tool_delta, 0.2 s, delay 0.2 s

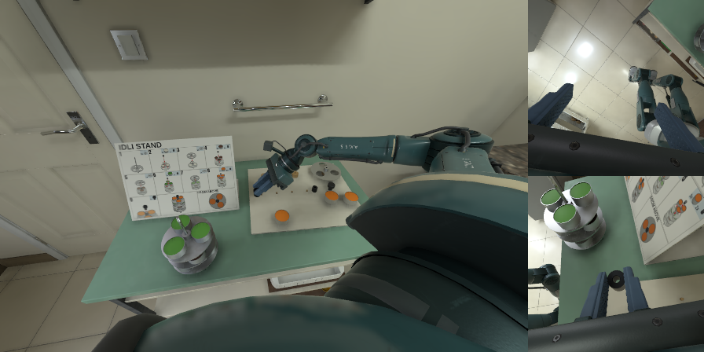R -20 417 410, -70 71 -12, -18 -1 98, 22. L -471 94 -106, 0 100 0, 83 0 56, 110. Base. Head -34 41. Camera 596, 0 66 75, 100 0 0

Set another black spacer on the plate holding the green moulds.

R586460542510500491478 L500500500 E500500
